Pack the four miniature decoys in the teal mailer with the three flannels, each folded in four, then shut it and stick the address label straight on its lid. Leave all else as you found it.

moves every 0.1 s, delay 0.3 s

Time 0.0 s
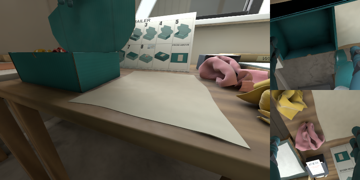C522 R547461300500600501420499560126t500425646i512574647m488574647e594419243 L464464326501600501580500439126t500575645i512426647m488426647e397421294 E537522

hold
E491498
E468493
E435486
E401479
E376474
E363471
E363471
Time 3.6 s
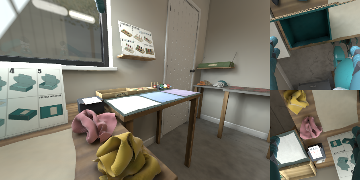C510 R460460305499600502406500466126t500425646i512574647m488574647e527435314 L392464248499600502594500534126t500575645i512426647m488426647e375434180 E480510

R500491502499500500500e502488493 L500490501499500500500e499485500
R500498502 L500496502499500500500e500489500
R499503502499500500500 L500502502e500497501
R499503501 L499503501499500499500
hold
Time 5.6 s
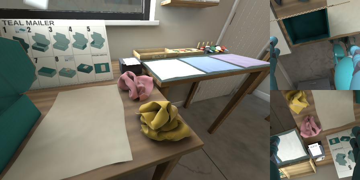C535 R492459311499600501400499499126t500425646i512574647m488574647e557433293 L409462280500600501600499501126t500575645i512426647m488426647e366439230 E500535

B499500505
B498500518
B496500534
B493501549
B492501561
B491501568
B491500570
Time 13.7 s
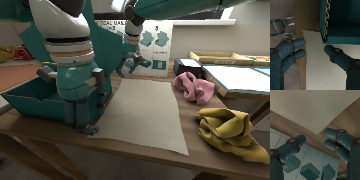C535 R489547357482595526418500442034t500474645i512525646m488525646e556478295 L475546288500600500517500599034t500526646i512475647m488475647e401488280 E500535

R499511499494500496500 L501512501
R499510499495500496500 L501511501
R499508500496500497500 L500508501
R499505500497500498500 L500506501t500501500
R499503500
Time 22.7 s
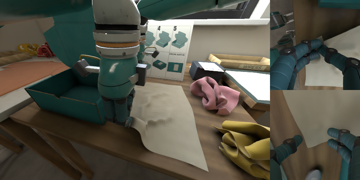C535 R505553349500600500470500404045t500469645i512530646m488531647e557480298 L497545288500600500529500596000t500514644i512503645m488502645e423493291 E500535

R500506500
hold
Rm500499500
hold
Rm500499500
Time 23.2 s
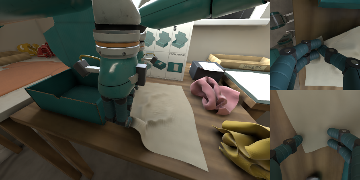C535 R505558349500600500471500404045t500469645i512530646m488531647e555483297 L497545288500600500529500596000t500514644i512503645m488502645e422493291 E500535

Rt500504500i500496500m500495500
hold
R501503501i500496500
Rt500504500i500496500m500495500
Rt500504500i500496500
Ri500496500
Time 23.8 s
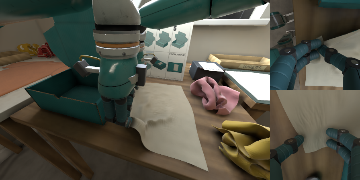C535 R504558349500600499471499404039t500472645i512527646m488528646e555483297 L497545288500600500529500596000t500514644i512503645m488502645e422493291 E500535

Rt500504500i500496500m500496500
Ri500496500m500496500
Rt500504500i500496500m500496500
Rt500504500i500496500m500496500
Ri500496500m500496500
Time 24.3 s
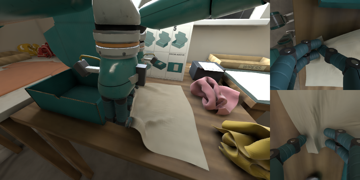C535 R504558349500600499471499404031t500476645i512523646m488526646e555483297 L497545288500600500529500596000t500514644i512503645m488502645e422493291 E500535

Rt500504500i500496500m500496500
Ri500496500m500501500
Rt500504500i500496500
Rt500504500i500496500
Ri500501500
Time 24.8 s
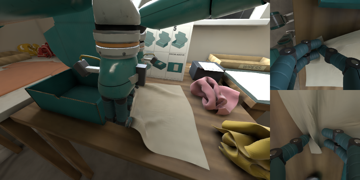C535 R504558349500600499472499404024t500481645i512520646m488524646e555483297 L497545288500600500528500596000t500514644i512503645m488502645e422493291 E500535

Rt500504500
hold
Rt500504501
Rt500504501i500501501m500501501
hold
Rt500505500
Rt500506500
Rt500506500
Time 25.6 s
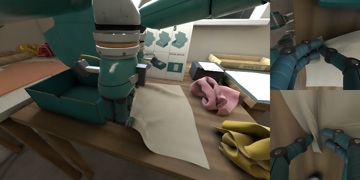C535 R505558350500600500471500404018t500489646i512521647m488526647e555483297 L497545288500600500528500596000t500514644i512503645m488502645e422493291 E500535

Rt500506500
Rt500505498i500496499m500496499
Rt500512493i500489496m500489497
Rt500518488i500482494m500482495
Rt500517489i500483494m500482495
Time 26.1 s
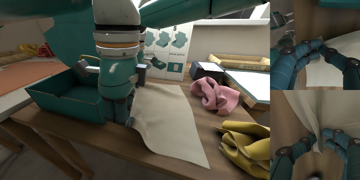C535 R505558350500600500471500404011t500496646i512521647m488526647e555483297 L497545288500600500528500596000t500514644i512503645m488502645e422493291 E500535

hold
Rm500487496
Rt500513492i500485495
hold
hold
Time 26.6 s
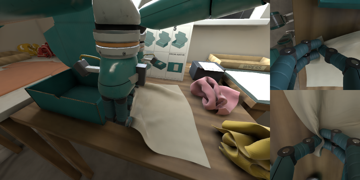C535 R504557344500600499470499404000t500504641i512516645m488518645e554482291 L496544283500600501530500596000t500514644i512503645m488502645e421491287 E500535

R501498501
R502494500
R504488500e508490503
R506485500m500489496
R508485499
R510488497m500489496
R512489498
R512490498
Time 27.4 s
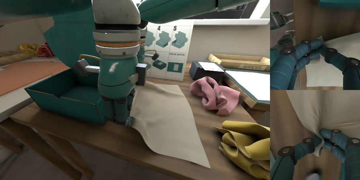C535 R505553344500600500470500405000t500504642i512516645m488517645e557479292 L496544283500600500530500595000t500514644i512503645m488502645e421491287 E500535

R512491498
R511492498
R508494498
R505496499
R502498499
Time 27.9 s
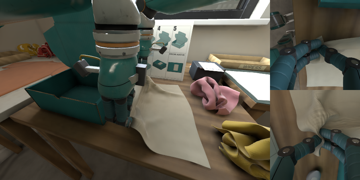C535 R512548348500600500471500404000t500504642i512516645m488517645e567477298 L497545288500600500529500596000t500514644i512503645m488502645e422493291 E500535

R501499500
hold
hold
hold
hold
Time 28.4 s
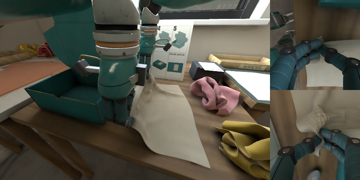C535 R515546347500600500471500404000t500504642i512516645m488517645e570476298 L497545288500600500529500596000t500514644i512503645m488502645e422493291 E500535

R503496500501500501500 L503496500500500501500
R507491499501500503500 L506491499501500503500
R511486499501500505500 L510486499502500505500e520483510
R513483499501500506500 L513483499502500506500e525474514
R514482500502500507500i500484494 L515482498502500507500e529469514
R516485498502500507500 L515486497502500507500e532470511
R517488498502500508500 L517489498502500508500e534471508
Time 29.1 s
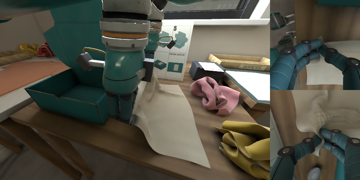C535 R517543347496600501471500404000t500504642i512516645m488517645e575474298 L499542288496600502529500596000t500514644i512503645m488502645e427490293 E500535

R518494498502500508500 L519494497502500508500e537474505
R518498498502500508500 L520498496502500508500e539477502
R518501497502500508500 L519501497502500508500e538480500
R518505497503500509500 L519505497502500508500e538488497
R517508498503500509500 L519507496503500508500e538491494
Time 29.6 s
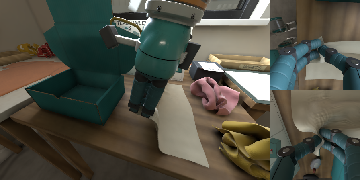C535 R525535347483598505471500404000t500504642i512516645m488517645e591473294 L508535287482598506529500596000t500514644i512503645m488502645e445474299 E500535

R516511498502500508500 L518510496503500508500e537492491
R514515498502500508500 L517515497502500507500e534498490
R511518498502500507500 L514519497502500506500
R509520498502500506500 L511520498502500506500
R507518499502500506500 L509518498502501505500
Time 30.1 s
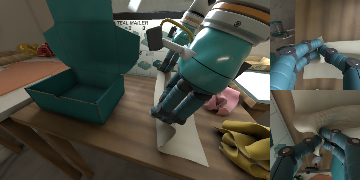C535 R534537340468594510470500405000t500504642i512516646m488517645e603475280 L516537280467594510530500595000t500514644i512503645m488502645e464465292 E500535

R506518499501500505500e507509492 L508517498502501505500
R504513500501500504500 L506513499
R503509500501500503500 L504509499501500502500
R501504500 L502505500
hold
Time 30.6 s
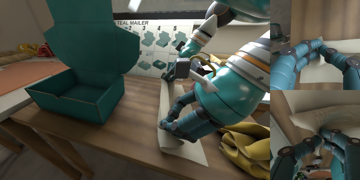C535 R538547339457590513470500404000t500504642i512516646m488517645e609482274 L522547278457589514530500595000t500514644i512503645m488502645e478470286 E500535

hold
hold
R497497501500500499500 L496497500499500499500
R493494502499500498500 L492493502499500498500
R489490503499500496500 L488490504499500497500
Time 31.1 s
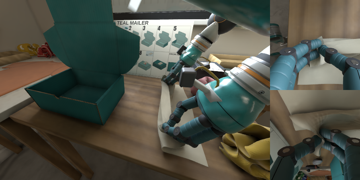C535 R539549339455588514470500404000t500504642i512516646m488517645e610483273 L523549278455588515530500595000t500514644i512503645m488502645e480472285 E500535

R487488504499500495500 L486488504499500496500
R485488505499500495500 L484488504498499495500
R484489505498501495500 L483489505498499495500
R483492506498501496500 L481493505498500496500
R482496506499500496500 L481496505498500497500
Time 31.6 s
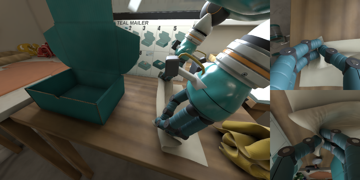C535 R534544340460591512471500404000t500504642i512516646m488517645e606481276 L518545280460591513530499595000t500514644i512503645m488502645e473469288 E500535

R481500505499500496500 L481499506499500497500
R480501506499500497500 L481501506499500497500
R482503506499500497500 L482503505499500497500
R484503505500500497500 L484503504499500498500
R488502504 L488503503499500499500
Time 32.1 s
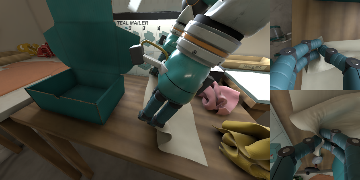C535 R525542343467594510470500405000t500504642i512516646m488517645e596478283 L508542283467594511530500595000t500514644i512503645m488502645e459466293 E500535

R492501503500500499500 L492502502499500499500
R496501501
hold
R500500500 L500500500
hold
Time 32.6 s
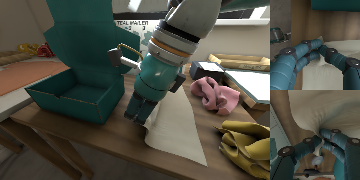C535 R518543345470595509470500405000t500504642i512516646m488517645e587479287 L501543285470595509530500595000t500514644i512503645m488502645e449466295 E500535

R501500500 L501500500
R505500499500500501500 L505500499501500501500
R509500498501500502500 L509499498501500502500
R515500497501500504500e519499493 L515499496501500504500
R518500497501500505500 L519500496502500505500
R520502496502500506500 L520501495502500505500
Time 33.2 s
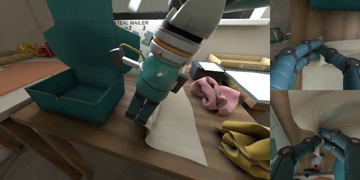C535 R519543345470595509470500405000t500504642i512516646m488517645e588479287 L503543284469595510530500595000t500514644i512503645m488502645e450466295 E500535

R519502496502500506500 L520501495502500505500
R519504496501500505500 L519504496502500505500
R518506496501500505500 L518506496502500505500
R517509496502500506500 L518508496501500506500
R516510496502500506500 L518510496501500505500
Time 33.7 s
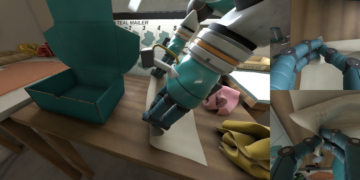C535 R528544343461591512470500405000t500504642i512516646m488517645e599480281 L512543282461591512530500595000t500514644i512503645m488502645e464467292 E500535

R516511497501500505500 L516511496502500505500
R515512497501500504500 L515512497502500504500
R513512497501500503500 L513512497501500503500
R511511498501500503500 L511512497501500502500
R508508499 L508509498
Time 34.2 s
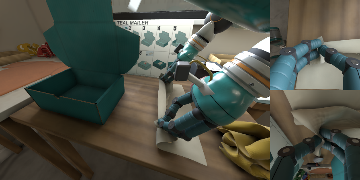C535 R537549341453587514470500404000t500504642i512516646m488517645e608484274 L521548280452586515530500596000t500514644i512503645m488502645e479471286 E500535

R506506499 L505506499500501501500
L502503500
L501501500500500500500
hold
R500501500
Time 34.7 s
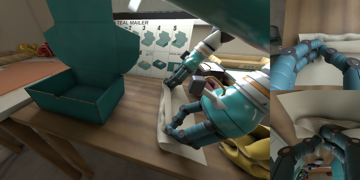C535 R542553340450585515470500404000t500504642i512516646m488517645e611487270 L526553279449585516530500595000t500514644i512503645m488502645e486475280 E500535

hold
hold
R497493501500500499500 L497494500500500498500
R495486502499500496500 L494487501499500496500
R492478503498500493500e493481512 L491479503498500493500
R489475502497500492500e489478515 L489476503497500492500
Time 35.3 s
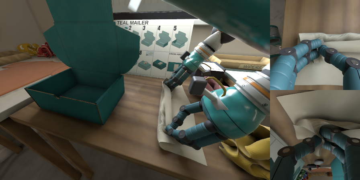C535 R542553340450585515470500405000t500504642i512516646m488517645e612487270 L526553279449585516530500595000t500514644i512503645m488502645e487476280 E500535

R489473503498500491500 L488473503497500492500
R489474503497500491500 L488473503497500492500
R488473504497500492500 L487474504497500492500
R487473504498500492500 L486474504497499492500
R487474504498500492500 L485474504497499493500
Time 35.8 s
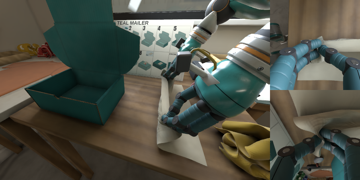C535 R538544346460591512471500404000t500504642i512516646m488517645e609480282 L523544286460591513529500596000t500514644i512503645m488502645e476469292 E500535

R486475504498500492500 L485475504497500493500
R485475505497500492500 L484475505497500493500
R485476505497500493500 L484475505497500493500
R485476504498500493500 L484475505498500493500
R486476504498500493500 L485476504498500493500
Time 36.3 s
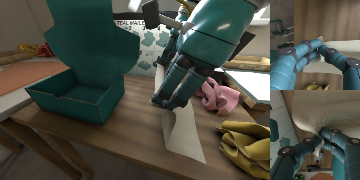C535 R532530348474596508471500404000t500504642i512516646m488517645e599471290 L516530288474596508529500596000t500514644i512503645m488502645e459461298 E500535

R486475504498500493500 L485476504498500494500
R485475505498500493500 L484475505498500494500
R486476505498500493500e471480507 L485474505497500494500
R487476504499500493500 L486475504497500494500
R490477503499500494500 L488476503498500494500
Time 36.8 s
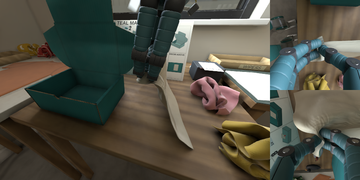C535 R524517351486599504471500404000t500504642i512516646m488517645e585463296 L508516290487599504529500596000t500514644i512503645m488502645e441455299 E500535

R491479503499500495500 L490478502499500495500
R493485502499500496500 L493484502499500497500
R496490502 L496490502499500498500
R499495501500500499500 L498495501
hold
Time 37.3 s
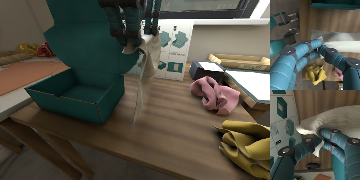C535 R517503347498600501470500405000t500504642i512515646m488517645e570452293 L499502287498600501530500595000t500514644i512503645m488502645e426448293 E500535

hold
L500500500
R500500501
hold
hold
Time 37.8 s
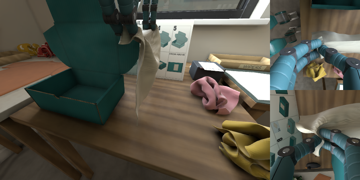C535 R516500348500600500470500405000t500504642i512515646m488517645e567451293 L498499288500600500530500595000t500514644i512503645m488502645e424448292 E500535

R500500500
hold
hold
hold
hold
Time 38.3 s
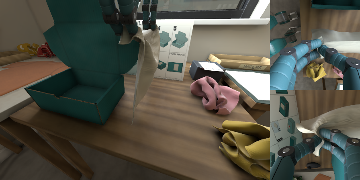C535 R516500348500600500470500405000t500504642i512515646m488517645e566451293 L498499288500600500530500595000t500514644i512503645m488502645e424448292 E500535

hold
hold
hold
hold
hold
